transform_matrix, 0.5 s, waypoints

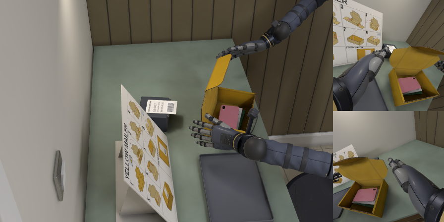R 518 -86 941, 17 84 -52, 98 -20 0, 30, tips 56 103 75, 26 143 97, 5 154 102, -18 144 97, -40 123 85. L 546 284 941, 4 -85 -53, -100 -4 -1, 28, tips 56 -104 75, 27 -141 100, 4 -153 102, -18 -145 98, -40 -123 86. Base. Camera 480 1451 2017, 17 -74 -65, -98 -21 -1
right matrix: 0.100 0.980 0.170 0.518 0.513 -0.197 0.835 -0.086 0.853 0.004 -0.523 0.941; gripper: 0.030; thumb: 0.056 0.103 0.075; index: 0.026 0.143 0.097; middle: 0.005 0.154 0.102; ring: -0.018 0.144 0.097; little: -0.040 0.123 0.085
left matrix: 0.016 -0.999 0.035 0.546 -0.526 -0.038 -0.850 0.284 0.851 -0.005 -0.526 0.941; gripper: 0.028; thumb: 0.056 -0.104 0.075; index: 0.027 -0.141 0.100; middle: 0.004 -0.153 0.102; ring: -0.018 -0.145 0.098; little: -0.040 -0.123 0.086
base: 0.000 0.000 0.000

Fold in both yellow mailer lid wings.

right matrix: 0.096 0.980 0.172 0.520 0.519 -0.197 0.832 -0.035 0.849 0.009 -0.528 0.941; gripper: 0.028; thumb: 0.052 0.106 0.074; middle: 0.004 0.153 0.102; little: -0.040 0.122 0.085
left matrix: 0.016 -0.999 0.036 0.541 -0.525 -0.039 -0.850 0.232 0.851 -0.006 -0.525 0.941; gripper: 0.029; index: 0.027 -0.143 0.097; middle: 0.005 -0.153 0.102; little: -0.040 -0.122 0.086
